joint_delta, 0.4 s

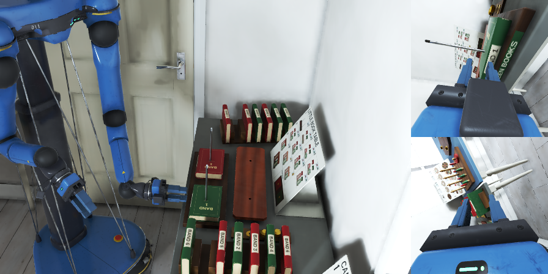R joints 4 -29 140 3 -56 -94, 431 -227 219, 82 0 -58, -58 0 -82, 42. L joints -36 0 64 -99 -70 27, 517 151 65, 85 53 -2, -2 -1 -100, 34. Torso joints 681. Base. Camera 1325 -826 1209, -48 67 -57, 80 60 2

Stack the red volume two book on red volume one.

R501501499501499499500 L594388813704624208509 B500500500
